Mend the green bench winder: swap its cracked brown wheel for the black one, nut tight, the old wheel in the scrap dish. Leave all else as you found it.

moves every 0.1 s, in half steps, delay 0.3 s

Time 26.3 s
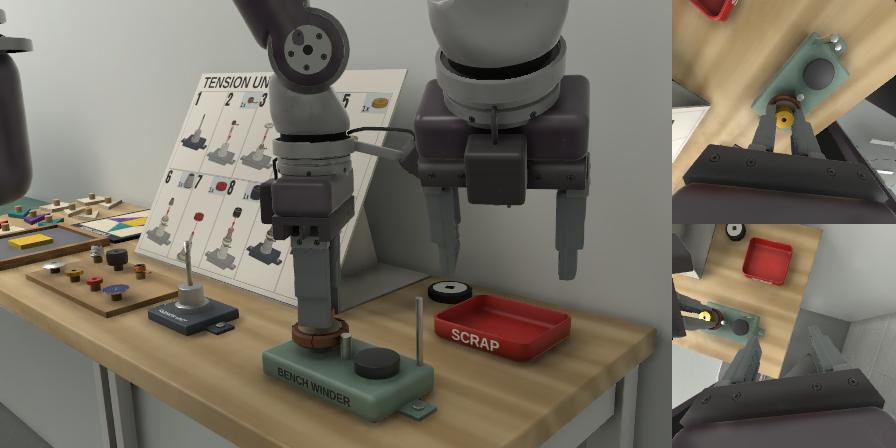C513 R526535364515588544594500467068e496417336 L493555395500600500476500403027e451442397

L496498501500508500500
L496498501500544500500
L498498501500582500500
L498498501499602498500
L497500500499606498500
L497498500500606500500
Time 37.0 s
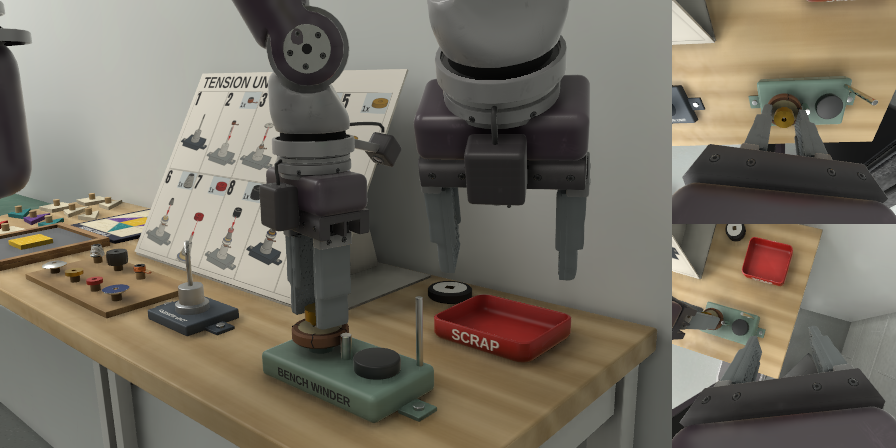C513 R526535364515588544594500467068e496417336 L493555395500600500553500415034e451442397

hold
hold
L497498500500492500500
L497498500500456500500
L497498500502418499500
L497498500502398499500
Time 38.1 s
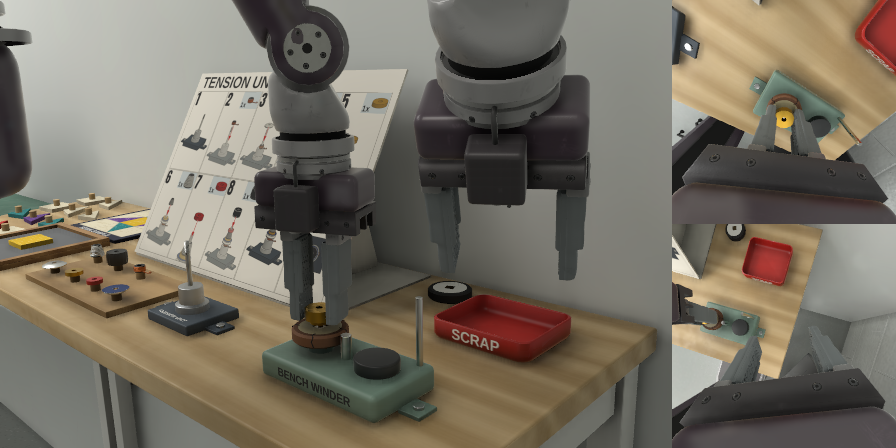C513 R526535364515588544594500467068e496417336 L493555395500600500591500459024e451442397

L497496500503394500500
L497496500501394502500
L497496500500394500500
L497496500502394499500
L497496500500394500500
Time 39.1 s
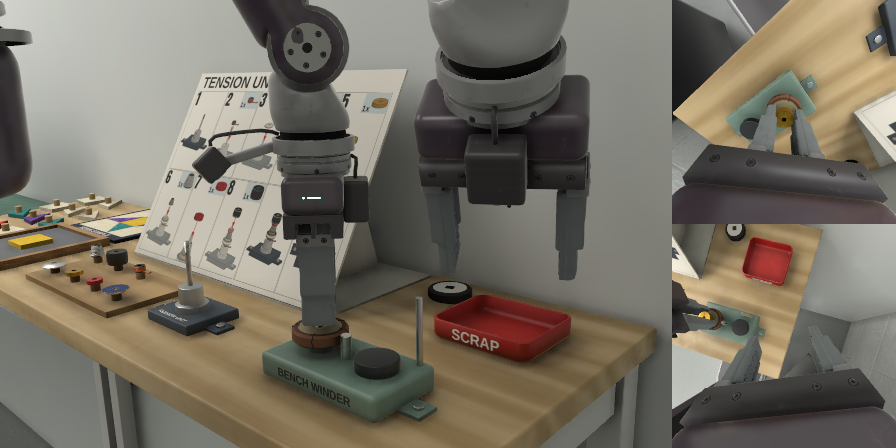C513 R526535364515588544594500467068e496417336 L493555395500600500503500600024e451442397

L497494500503394500500
L497494500502394499500
L497494500502394499500
L497494500500394500500
L497494500500394500500
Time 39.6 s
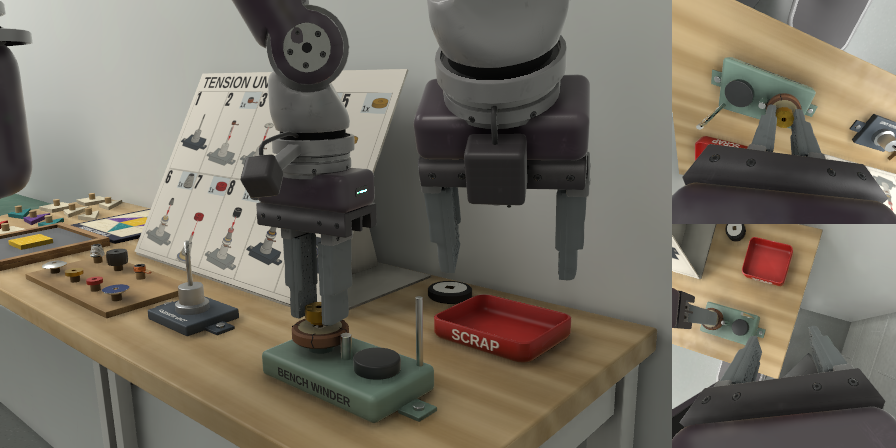C513 R526535364515588544594500467068e496417336 L493555395500600500413500550024e450442397

L497494500503394500500
L497494500503394500500
L497494500500394500500
L497498500500394500500
L497498502502402499500
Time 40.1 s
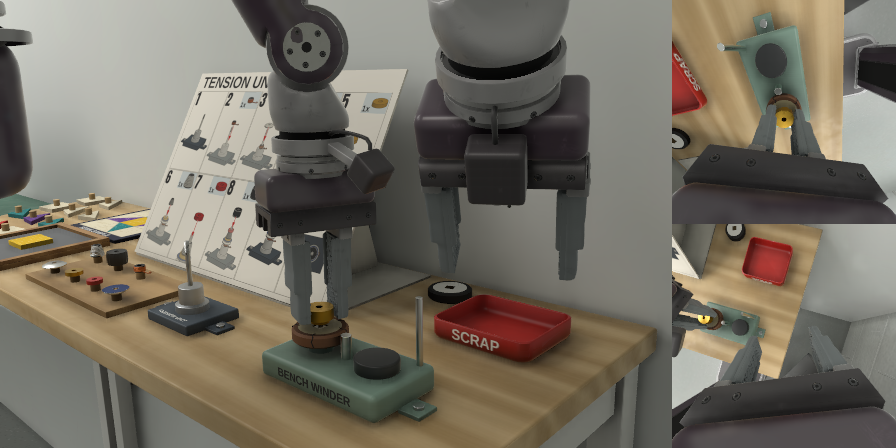C513 R526535364515588544594500467068e496417336 L493554395500600500410500456024e450442397

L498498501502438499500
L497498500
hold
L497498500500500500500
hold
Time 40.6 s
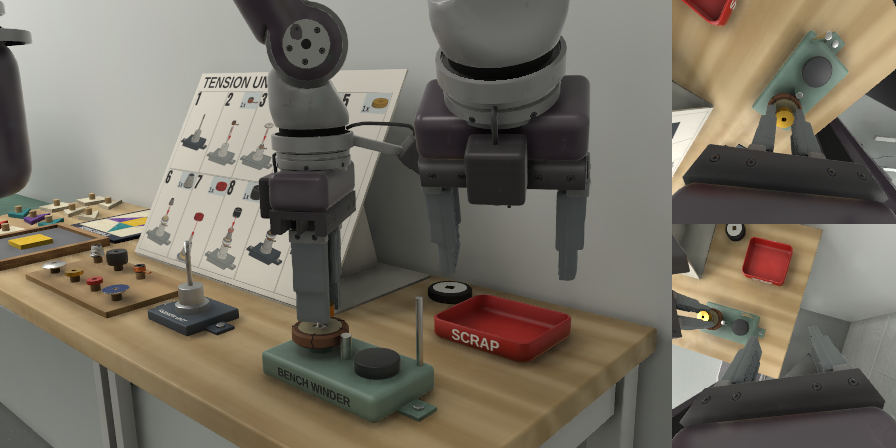C513 R526535364515588544594500467068e496417336 L493554395500600500474500403024e450442397

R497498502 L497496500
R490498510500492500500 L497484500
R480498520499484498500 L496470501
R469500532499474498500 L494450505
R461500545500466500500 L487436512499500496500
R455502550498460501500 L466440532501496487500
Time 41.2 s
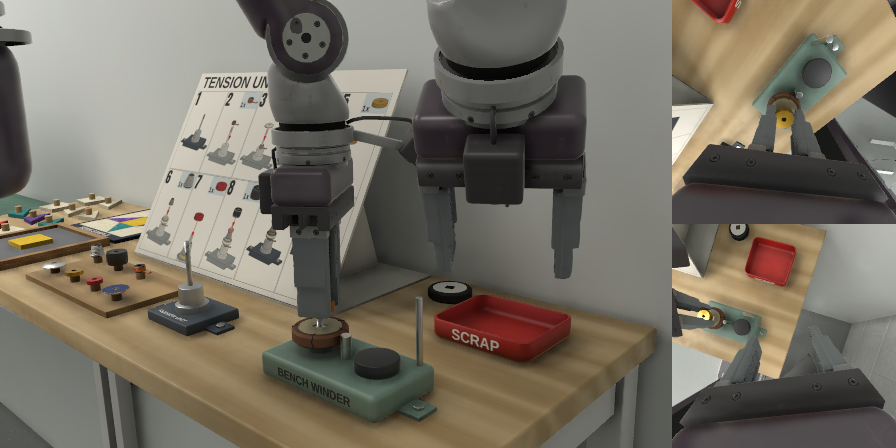C513 R525535365514588544595500469068e496417337 L493553395500600500476500403024e450441397

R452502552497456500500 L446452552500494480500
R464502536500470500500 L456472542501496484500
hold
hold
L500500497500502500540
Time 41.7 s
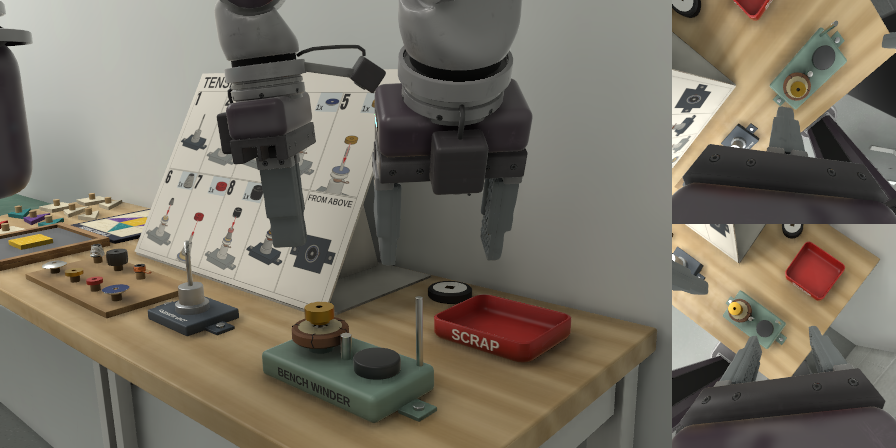C513 R515536377499589545600500504068e496417345 L486538403511599500479503402000e441425401

R506498491500508500500 L502502496501512502500
R511498482499516498500 L504506492502524503500
R524496468500526500500 L511512485504540505500
R534496458500532500500 L518516480504554509500
R540498453502536499500 L521522475505564511500
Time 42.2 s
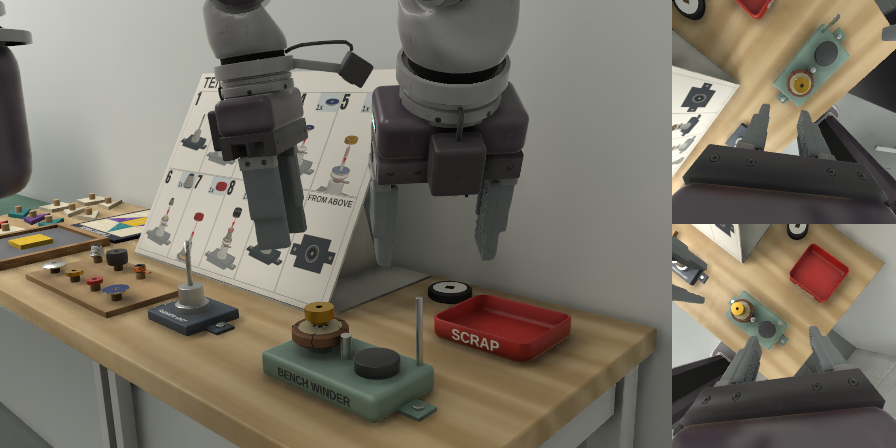C513 R515536377498589546600500504068e496418345 L486538403512599500475503403040e439424401

R537498456502536499500 L523526474503570510500
R527496466502528499500 L520534476500566510500
R518496477502520499500 L516540481500554507500
R507496490 L507538490500532503500
R500498497 L502532496500514500500
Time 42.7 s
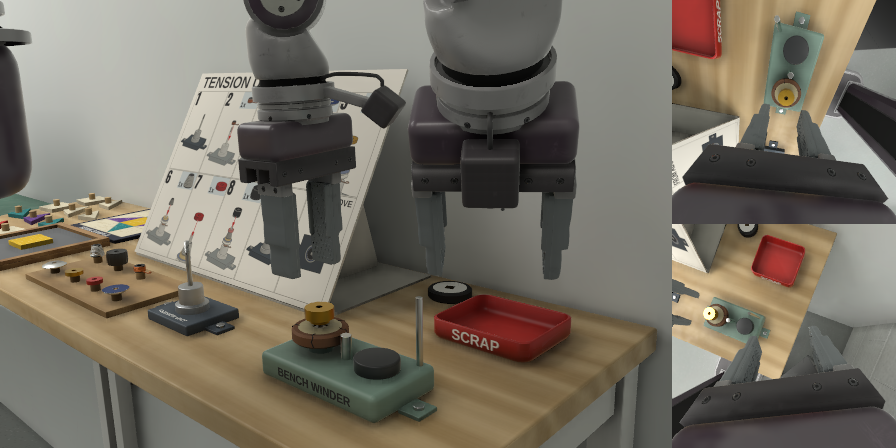C513 R525536366513588545596500473068e496418338 L492545397503600500427502432040e445432398

R497498500 L499524498
L497518500499500498460
L497510500
hold
hold
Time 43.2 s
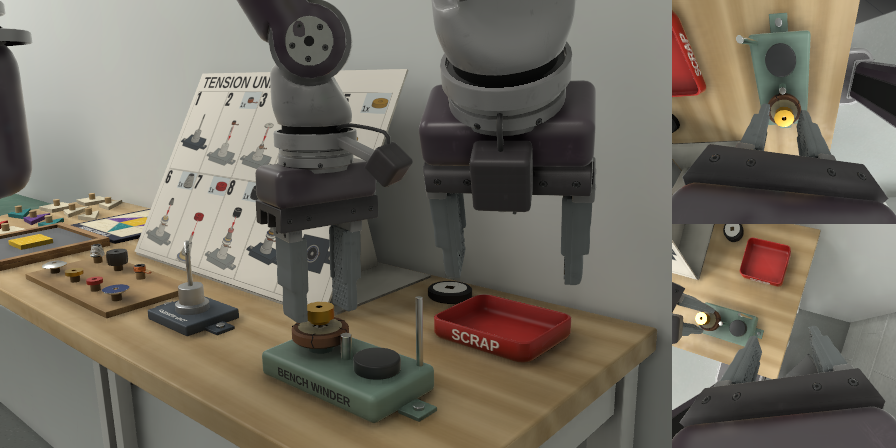C513 R527535364516588545594500467068e496418336 L494554395500600501414500449040e450442396

L498500501500492500500
L498498501500456500500
L498498501502414499500
L497496500502394499500
L497494500502398499500
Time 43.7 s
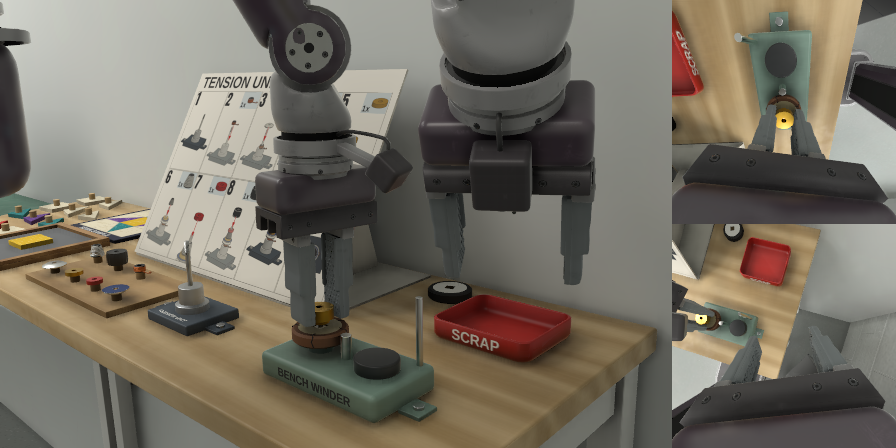C513 R526535364516588545594500467068e496418336 L493555395500600500416500445025e451443396

L497488500500434500500
L497484500
L497482500
hold
hold
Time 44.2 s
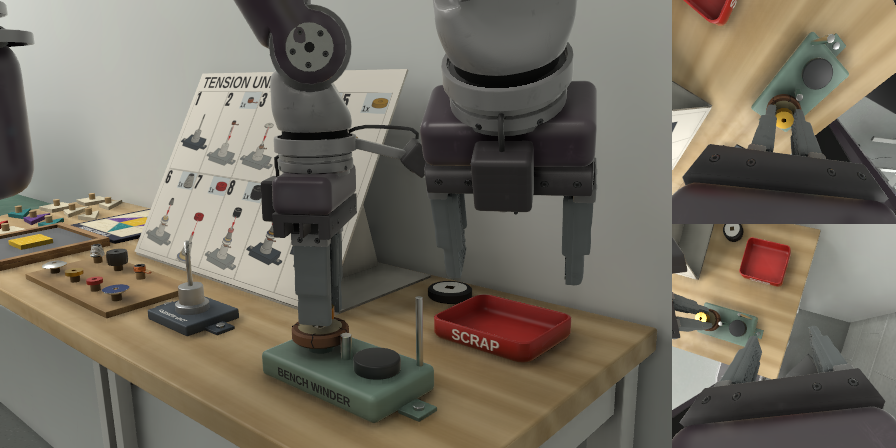C513 R527536364516588544594500467068e496418336 L494555395500600500475500403024e450442397

hold
hold
hold
R500498500 L500500500
R498498501
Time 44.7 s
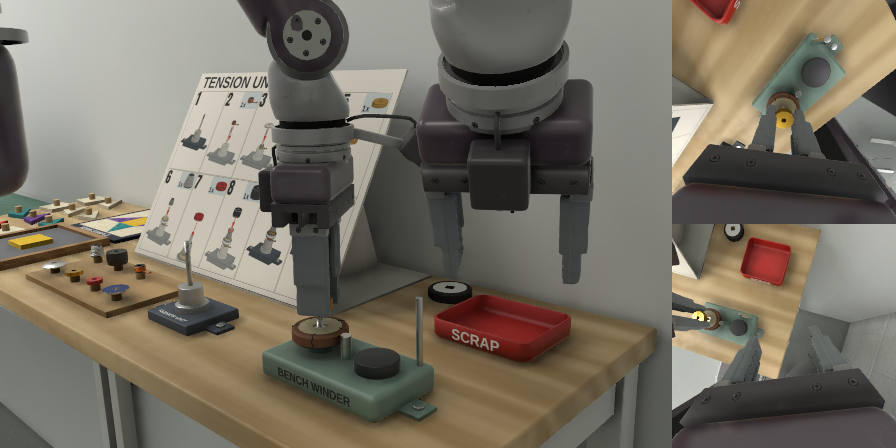C513 R526535364516588545594500467068e496418336 L493552395500600500475500403024e450441397

R498498501
hold
hold
R488498511500494500500 L497486500
R479498522498484501500 L497468500
R467500536498474501500 L494448505502498499500
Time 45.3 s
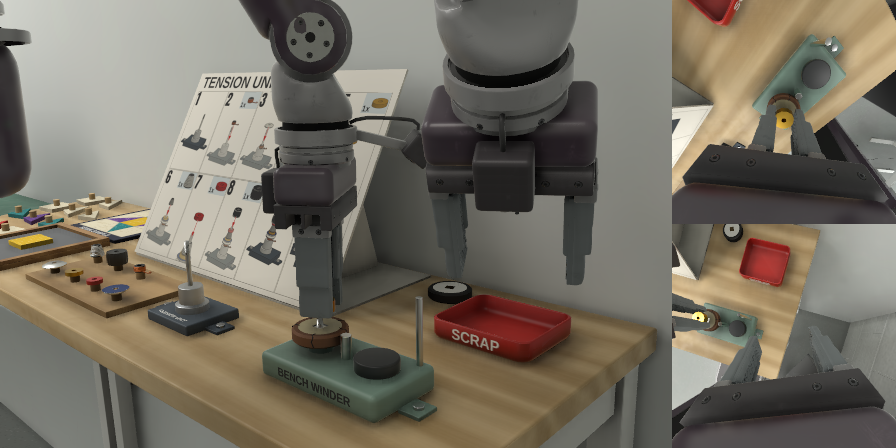C513 R527536364516588545594500467068e497418336 L494553395500600500475500403024e450441397

R459500545499466498500 L487436512501498494500
R452500550499460498500 L466442532501498487500
R447502553498456501500 L444454553500496480500
R447502553498454501500 L435460564502492476500
R450502551500452500500 L435460567504490475500
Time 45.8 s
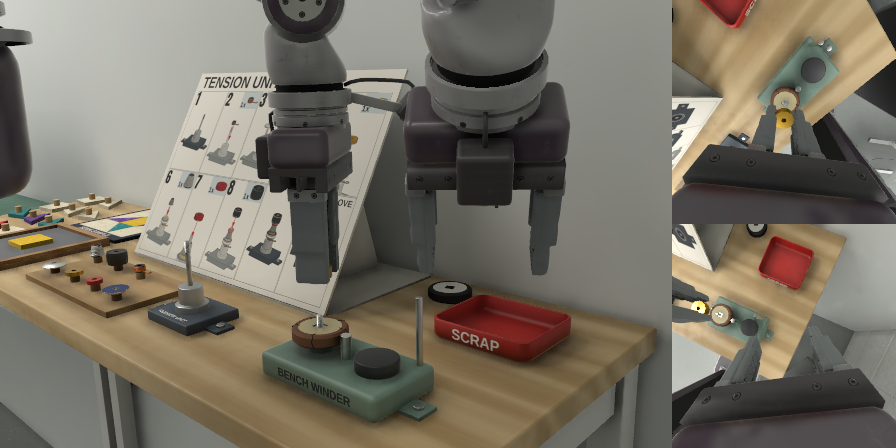C513 R521536371508589546599500484068e496418341 L493543396502600500476501403024e446433397

R452506547501452502500 L434462565505490476500
R450512544501454502500 L435464567508488477500
R446522542503454500500 L438470565509488479500
R445530540503454500500 L444480558508488480500
R445536537503458500500 L455490547507490485500
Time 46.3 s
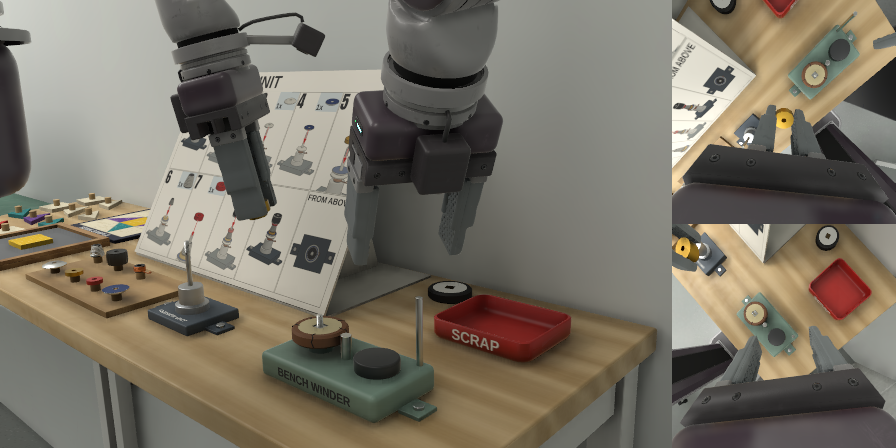C513 R510537383490589544597500522068e496419351 L479533410522598503482506402024e430416406

R451538531503464500500 L469494532507492490500
R464532521501474502500 L484496519
R477520512500484500500 Le448530486
R486510505502492499500 Le455530486
R494504502502496499500 Le454530484
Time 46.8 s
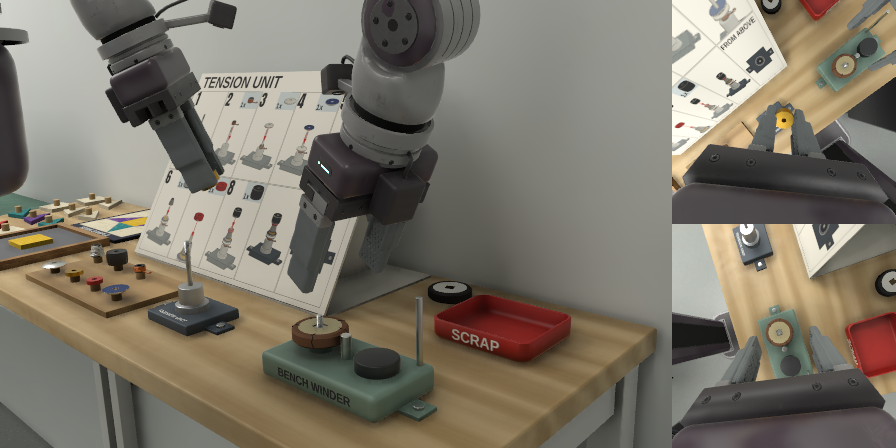C513 R495546395471588536578500562068e497428364 L465528425539591512494515401024e412413409

Le452530485
Le452530485
Le452530485
Le452530485
Le451530484
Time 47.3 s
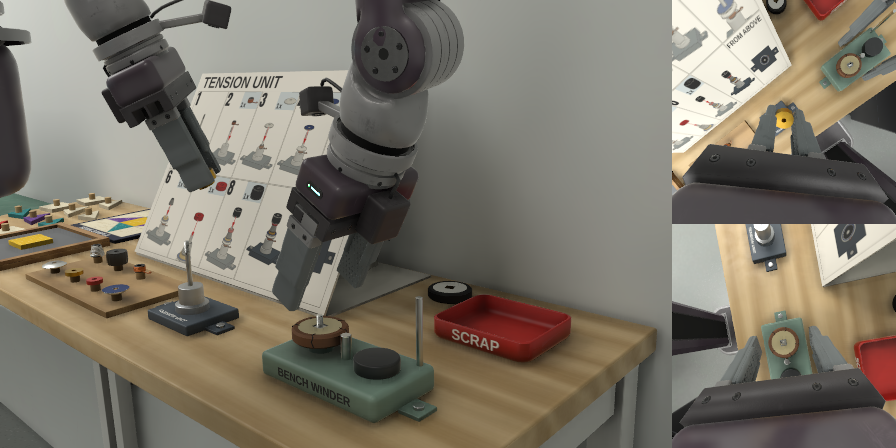C513 R492549397468588534573500569068e497431367 L464528426539591513495516401024e412413409

Le451530484
R497498500 Le451530484
Le451530484
Le448530483
R496498498 L498496497
Le448528483
Le448530483
L497498500e448532483
Le448532483
hold
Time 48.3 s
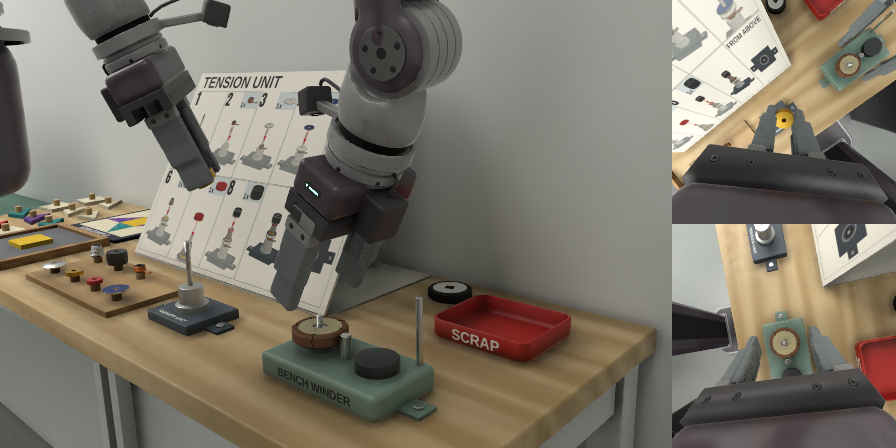C513 R491549397468588534573500569068e497431367 L464527426539591513495516401024e412413409

hold
R496504498
R494512499
R493520500
R492526499
R493526497
R496524498
R497520500
R497512500
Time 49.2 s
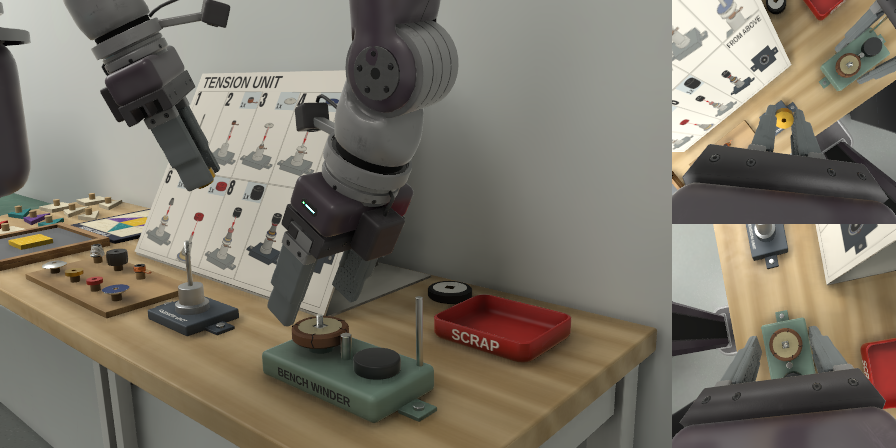C513 R490554397468588534573500569068e497435368 L464527426539591513495516401024e412413409

R499506498
hold
R497498500
R497498500500500500460
R497498500500500500460
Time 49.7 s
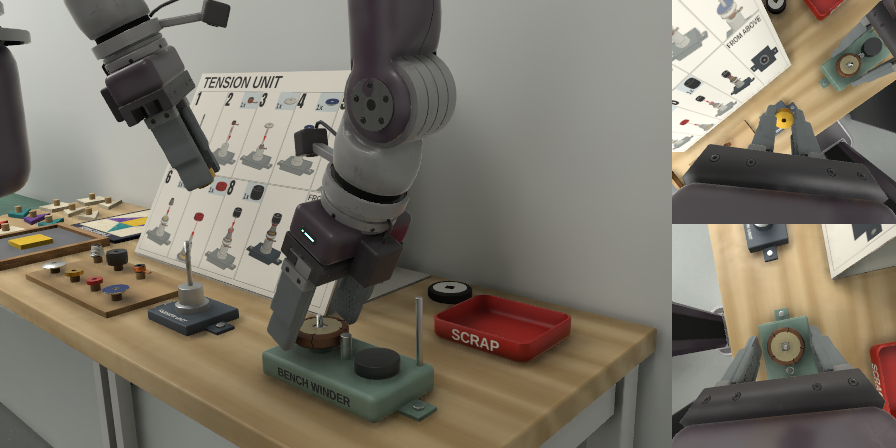C513 R490558396468588534573500569068e498439369 L464527426539591513495516401024e412413409

R499498498500500500460
R497498500500500500490
R497498500500500500490
R497498500500500500490
hold
